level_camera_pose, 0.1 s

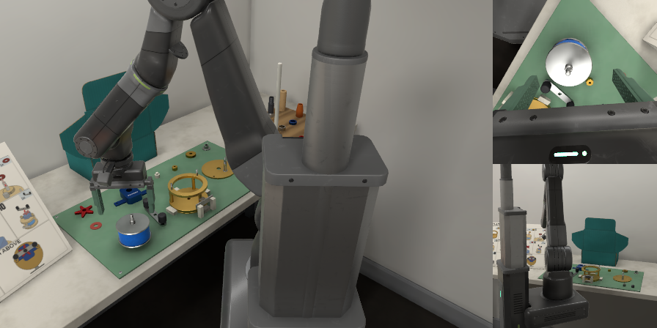R -281 600 757, 0 100 1, -100 0 -7, 110. Base. Camera 703, 1 53 85, 100 -2 0
R430650439500600501400500493110 B500500500

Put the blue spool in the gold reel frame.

hold
